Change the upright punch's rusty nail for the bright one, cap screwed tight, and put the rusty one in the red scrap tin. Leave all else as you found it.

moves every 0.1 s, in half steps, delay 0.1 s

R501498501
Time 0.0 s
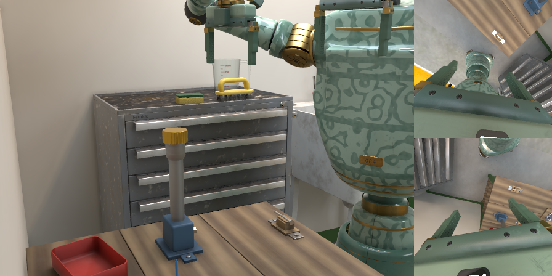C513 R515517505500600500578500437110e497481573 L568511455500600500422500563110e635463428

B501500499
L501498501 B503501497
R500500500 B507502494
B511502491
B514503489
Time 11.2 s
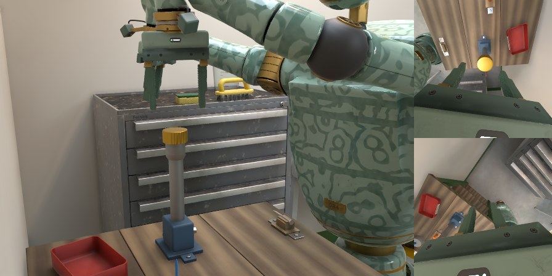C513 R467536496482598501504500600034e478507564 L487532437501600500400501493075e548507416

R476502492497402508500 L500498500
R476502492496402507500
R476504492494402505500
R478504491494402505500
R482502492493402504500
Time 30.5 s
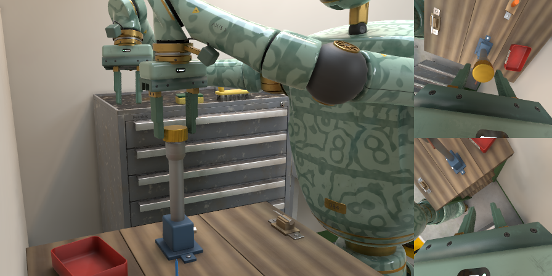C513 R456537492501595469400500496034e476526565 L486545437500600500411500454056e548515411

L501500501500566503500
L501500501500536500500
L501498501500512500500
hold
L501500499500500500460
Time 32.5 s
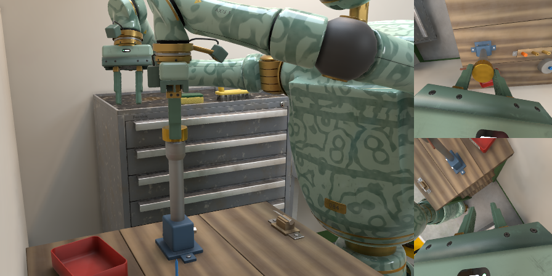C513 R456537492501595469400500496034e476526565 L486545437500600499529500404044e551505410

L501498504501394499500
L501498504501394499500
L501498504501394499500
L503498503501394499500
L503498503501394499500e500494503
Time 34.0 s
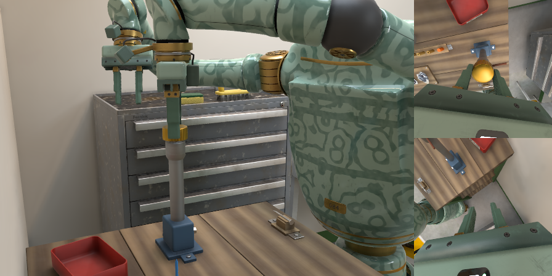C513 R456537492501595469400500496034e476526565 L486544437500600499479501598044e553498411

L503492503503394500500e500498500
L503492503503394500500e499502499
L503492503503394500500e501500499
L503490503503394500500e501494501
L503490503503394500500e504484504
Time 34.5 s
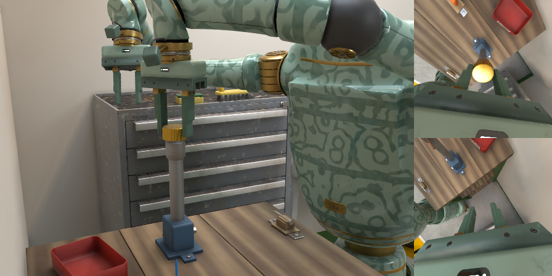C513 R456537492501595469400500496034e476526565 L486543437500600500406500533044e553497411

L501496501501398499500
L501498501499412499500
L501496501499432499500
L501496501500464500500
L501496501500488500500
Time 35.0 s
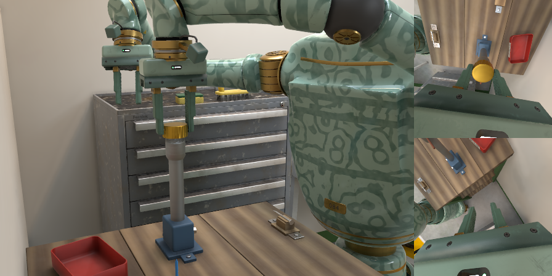C513 R456537492501595469400500496034e476526565 L486543437500600500407500464044e554492414

hold
hold
L503484500
R501498499 L506472497
R510498488500496500500 L522466482
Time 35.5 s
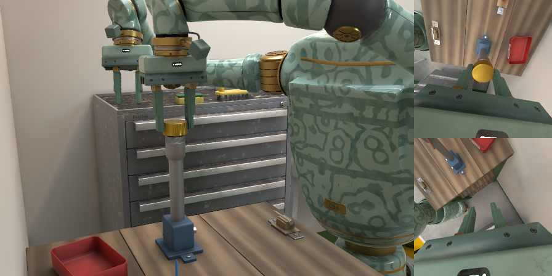C513 R456537492501595469400500496034e476526565 L486540437500600500407500463044e555491414

R519500471500492500500 L539468463
R533500444500488500500 L557478444
R543500423500482500500 L567490434500500500500
R552500412500478500500 L573496428
R555500410500478500500 L574496430
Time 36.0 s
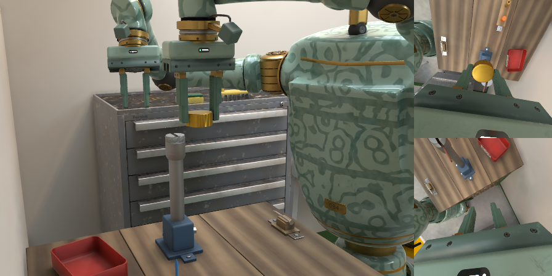C513 R463538478505595469401500484034e473526556 L499536424499600500407499463044e565486401

R555498407500478500500 L576496429
R554500408499478501500 L576498429
R552500412499480501500 L576498429e578490451
R548500419500482500500 L574498430e583486460
R537500440500486500500 L570496434
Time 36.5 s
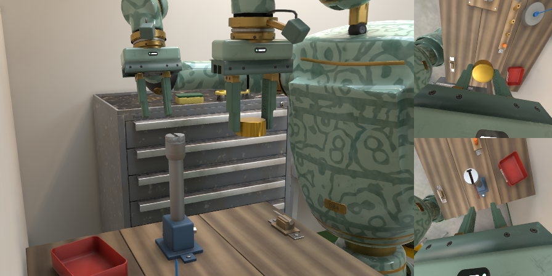C513 R478538453511595472407500464034e470526531 L519536405500600500407500463044e586483383

R524500464499490501500 L564496440
R512498483 L547498456
L531498471
R500498503499500499500 L515498486
R500500503
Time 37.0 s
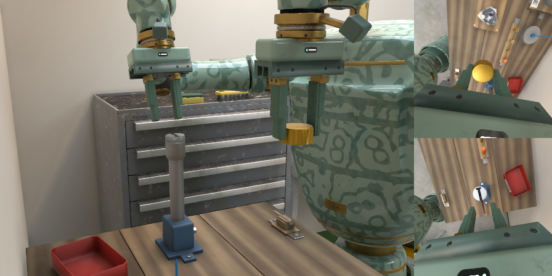C513 R482538446513595472409500459034e472525522 L532535392500600501407500463044e602484375

hold
L501498501499500501500
hold
hold
R500508503500500500488
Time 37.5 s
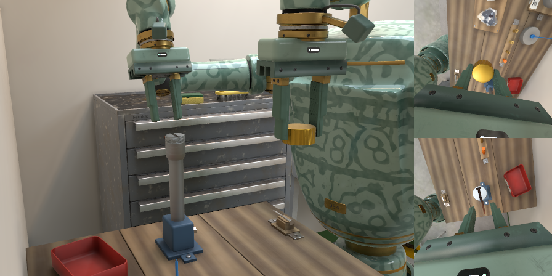C513 R482538446513595472409500459034e472526522 L532535392500600500407500463044e602484375

R501520504
R503536506
R505546506
R503538503
R501526501
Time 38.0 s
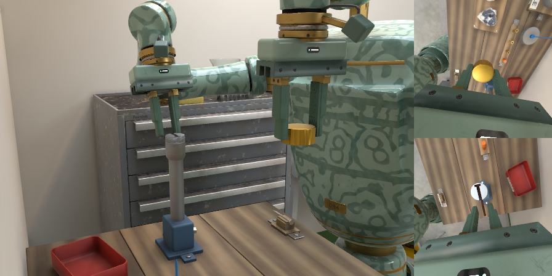C513 R482548446513595472409500459022e472533524 L532535392500600500407500463044e602484375

R501512501
hold
hold
R501498501500500500478
hold
hold
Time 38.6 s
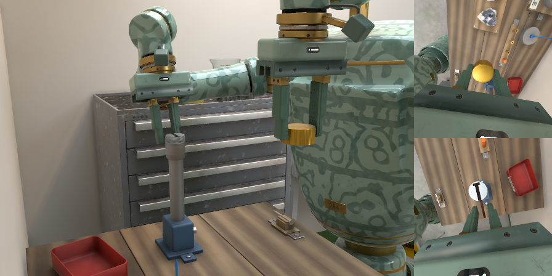C513 R482549447513595472409500459011e472535524 L532535392500600500407500463044e602484375

hold
hold
hold
R501488501
R501474501
R500464500
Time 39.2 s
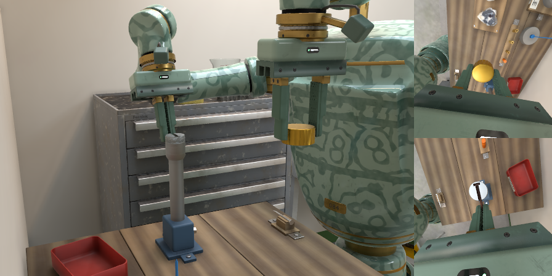C513 R482548447513595472409500459003e472534524 L532536392500600500407500463044e602484375

R497464497499502501500
R475486485498510504500
R450512473498516507500e506516475
R433534464498522510500
R428546458498526510500
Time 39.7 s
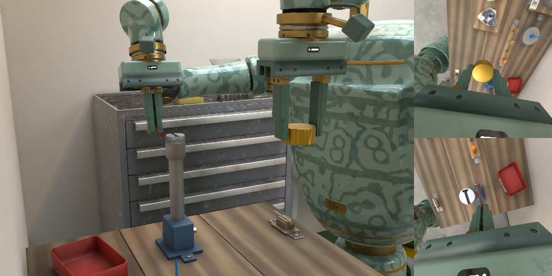C513 R475545442508595470406497467003e472530520 L532535392500600500407500463044e602484375

R426550457497526511500
R428552458498526513500
R433558459498526513500
R439564456498526513500
R450572456495526513500
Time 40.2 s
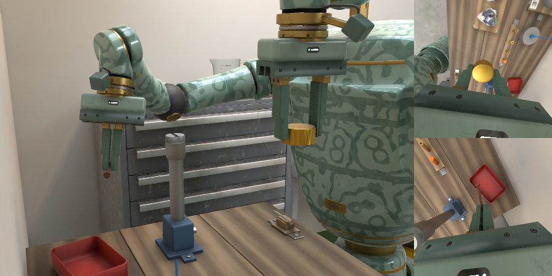C513 R454561429490595470401488493003e478542508 L532535392500600500407500463044e602484375

R466578458495524513500
R483578461497520511500
R495574466498518510500
R501556477498512507500
R500536486498508504500
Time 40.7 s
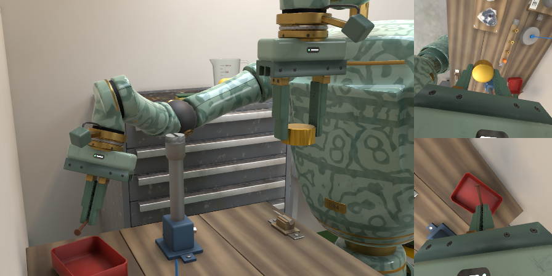C513 R448580420478593471403480510003e483549502 L532536392500600500407500463044e602484375

R500516494
hold
hold
hold
R500510500
R499524499
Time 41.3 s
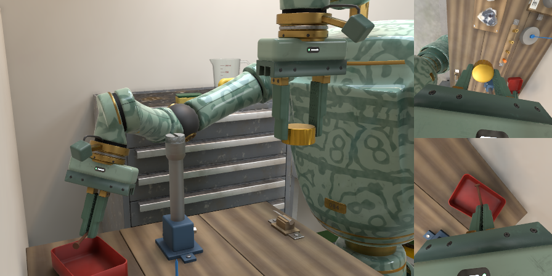C513 R448584419476593471403479513003e484551501 L532535392500600500407500463044e602484375

R499540499
R496550498
R496542498
R499530499500500500512
R500514500
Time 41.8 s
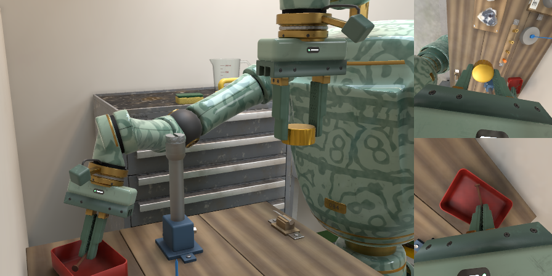C513 R447595418476593472403479513003e486555500 L532536392500600500407500463044e602484375

R501504501
hold
hold
hold
hold
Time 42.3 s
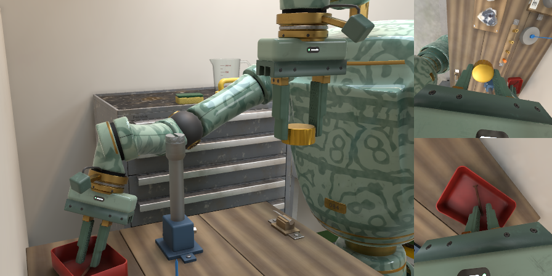C513 R447596418476593472403479513015e486555500 L532535392500600500407500463044e602484375

R501482501
R501464501
R503436503
R504416513500500500517
R503422541
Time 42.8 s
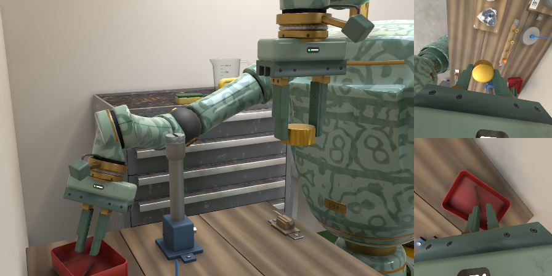C513 R447588418476593471403479513015e485553501 L532536392500600500407500463044e602484375

R498438571501498499500
R495450590
R497460599503496497500
R501464603
R508468602506496497500
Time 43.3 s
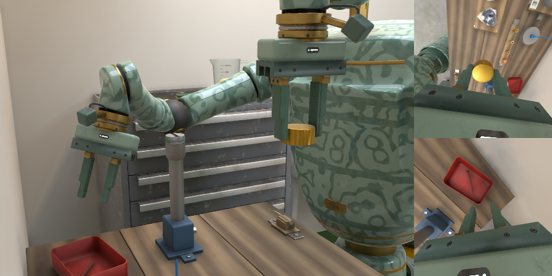C513 R447571440477593471403479510032e476550522 L532536392500600500407500463044e602484375

R531474594507492496500
R556482582509488495500
R579496566510486493500
R596506549513484493500
R605512533513484493500
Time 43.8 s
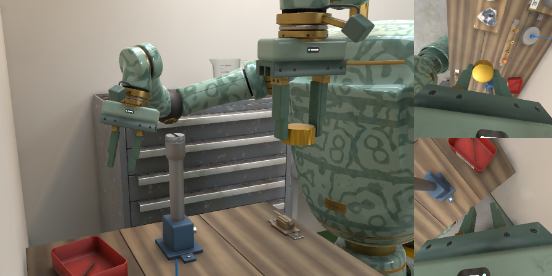C513 R461566462482595476402481499032e473545541 L532535392500600500407500463044e602484375

R607518520513484493500
R609522510513484493500
R609522504512484492500
R610524500512484492500
R609526499512484492500e500502448
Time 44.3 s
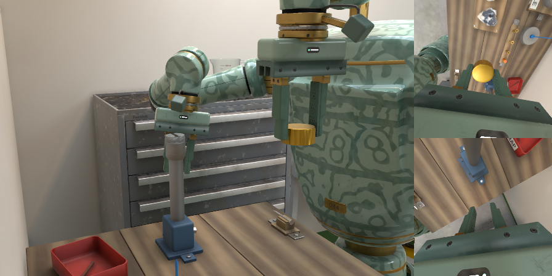C513 R487571465489598483402486484032e472542539 L532535392500600500407500463044e602484375

R606526496511484495500e505504438
R606526496511484495500e506502434
R609522496510484493500e512500425
R606524496510486493500e516504421
R601524496510486493500e523506420
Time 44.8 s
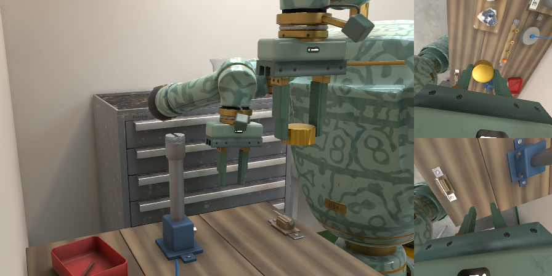C513 R516578464495600492405493469032e474542522 L532535392500600500407500463044e602484375

R593520497509486495500e529508423
R571514499507490496500
R547510500504494496500
R521504499
R506502500501498499500
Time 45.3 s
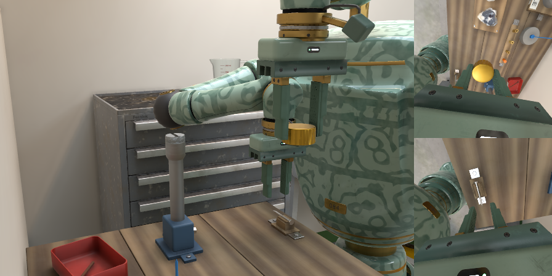C513 R537583463499600500409499459032e480544504 L532535392500600500407500463044e602484375

hold
hold
R501510501499500501490
R501524504499502501500
R500540506
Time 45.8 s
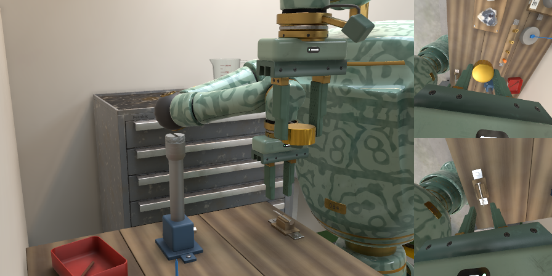C513 R538585463499600500409499458022e481546504 L532535392500600500407500463044e602484375

R498550504
R500544503
R500530503e509538516
R501514501e507524510
R501504501e501506504
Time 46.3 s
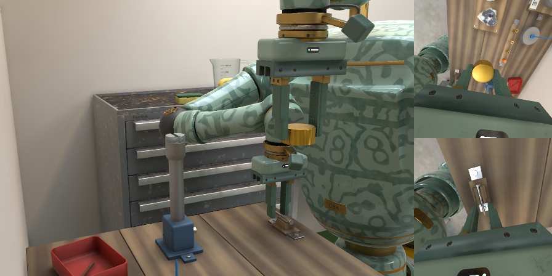C513 R538595464500600500409500459022e483556508 L532535392500600500407500463044e602484375

hold
R500498500500500500478
hold
hold
hold
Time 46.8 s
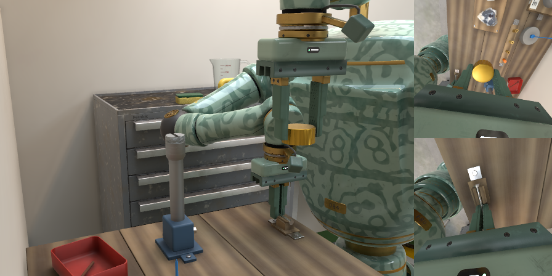C513 R538596464500600500409500459004e483556508 L532536392500600500407500463044e602484375

hold
hold
R501486501
R500468500
R494450497
R485436495
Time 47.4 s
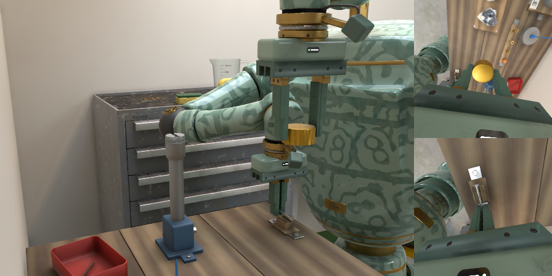C513 R537591464500600500409500459004e481550506 L532535392500600500407500463044e602484375

R463428490
R445426486
R434426483e478448526
R431426482
R431428482500500500500
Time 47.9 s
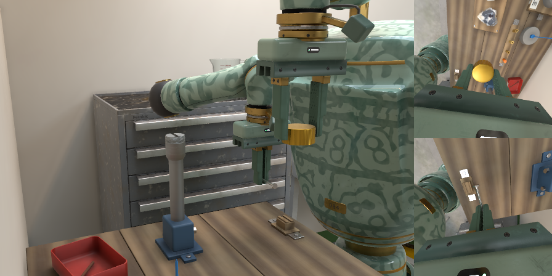C513 R526573461500600500409500459004e476536510 L532536392500600500407500463044e602484375

R433428481
R433428481e492432521
R430426481e495430521
R431426482e499432520
R431430482e504438513
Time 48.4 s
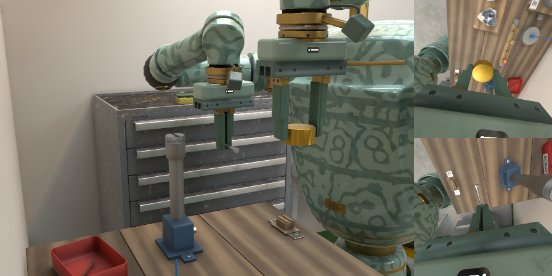C513 R505551455500600500409500459004e473516517 L532535392500600500407500463044e602484375

R433442481e507446507
R434458483e507462502
R438482484
R447506487
R459516489
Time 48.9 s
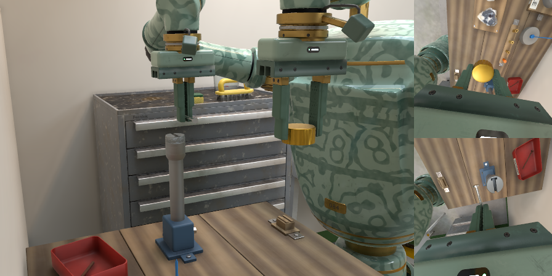C513 R488540450500600500409500459004e474508518 L532535392500600500407500463044e602484375

R471514492
R486508497
hold
hold
R504504496
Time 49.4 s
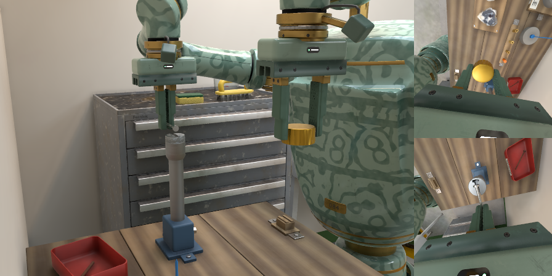C513 R481543449500600500409500459004e474511517 L532535392500600500407500463044e602484375

R507508493
R504510496
R501508499
R501506499
R503504497
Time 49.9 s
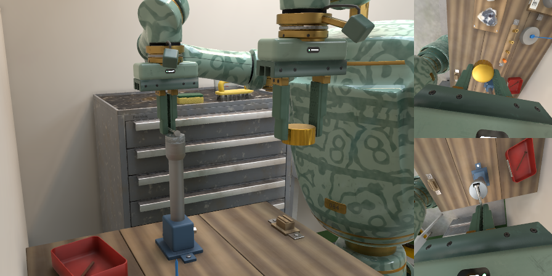C513 R482545447500600500409500459004e474513515 L532535392500600500407500463044e602484375

R503504500
R501508501
R501512501
R501514501
R501514501
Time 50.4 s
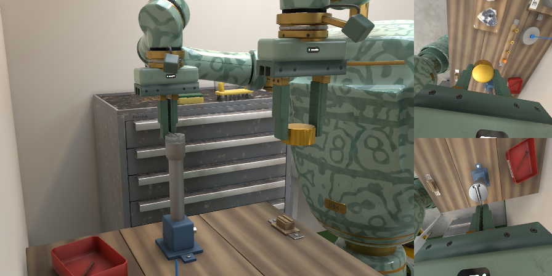C513 R482548447500600500409500459004e474516516 L532535392500600500407500463044e602484375

R501512501
hold
hold
hold
R501500501500500500516
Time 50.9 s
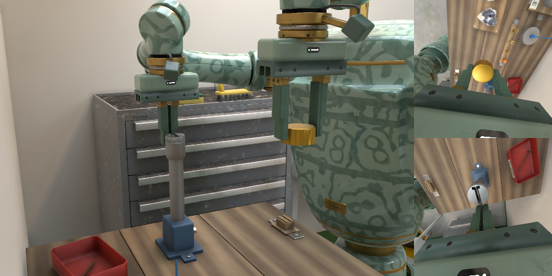C513 R482550447500600500409500459004e474517516 L532535392500600500407500463044e602484375

hold
hold
hold
R500490503 L496498507
R497478506 L485498517
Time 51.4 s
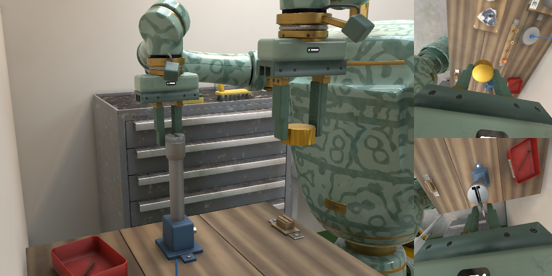C513 R482549447500600500409500459020e474516516 L532536393500600500407500463044e602484375

R491462517500502500514 L469500532
R483446535500506500500 L450500550
R472452557500510500500 L437500565
R458474578500516500500 L430500572
R451490588500520500500e493484589 L427502574
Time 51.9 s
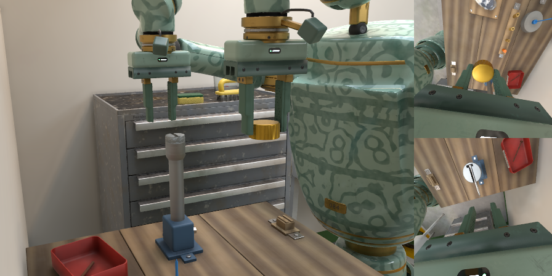C513 R476539459500600499406499466034e472509528 L517536406500600500407500463044e586481384

R451496588501522499500 L429502573501500501500
R451494588501522499500 L429502573
R451494588500522500500 L429500573
R451496588501522501500 L429500573
R454496582501520501500 L429502570500500500500
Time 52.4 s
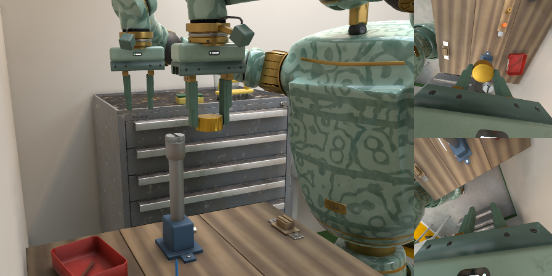C513 R463538481500600499401500484034e473508547 L499537424500600500407500463044e569483398

R463494568500518500500 L436508563
R475496546501512499500 L452516548
R488498525503506500500e507494519 L471520527
R497498508501502501500e504490507 L487518510
Re501496501 L497514503
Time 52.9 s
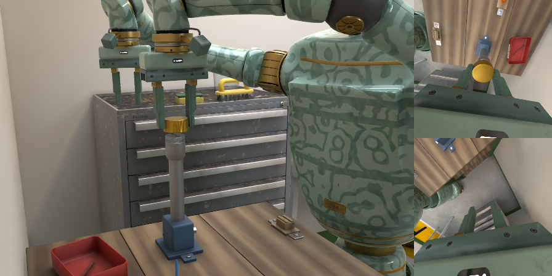C513 R455538494500600500400500496034e476508559 L486541437500600500407500463044e555490416

L501510501
L501506499
hold
hold
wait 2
L501498499
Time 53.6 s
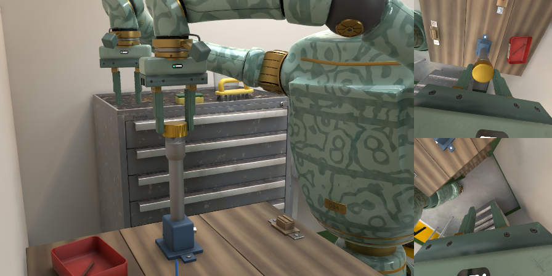C513 R456538494500600500400500496034e476508559 L486543437500600500407500463044e555490415

L501494499
hold
hold
L503498500
L501502499
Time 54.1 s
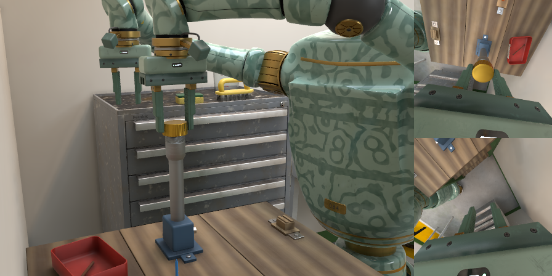C513 R455538494500600500400500496034e476508559 L486542437500600500407500463044e555490415

L500504500
L501502501
hold
hold
L501498499
hold
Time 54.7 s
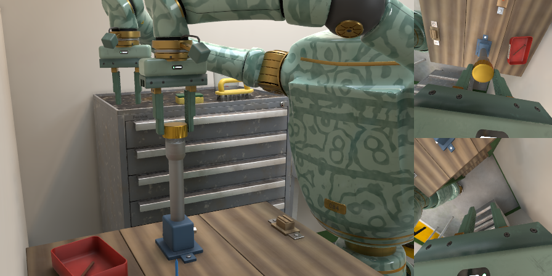C513 R455538494500600500400500496034e476508559 L486543437500600500407500463044e555491415

hold
L501500501
L503504503
L503504503
L501502501500504500500
